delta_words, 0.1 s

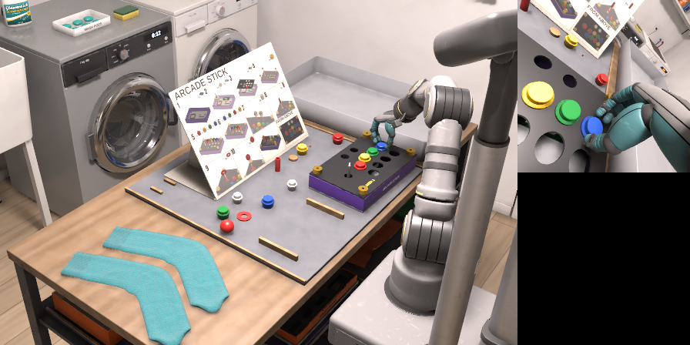R 351 944 1572, 0 100 0, -58 0 81, 29, tips 14 18 105, 18 60 106, 3 60 104. Base. Camera 1023, 0 55 83, 100 -1 0

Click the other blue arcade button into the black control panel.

R right 0 open 2t499499500i499501500m500501501 B500500500
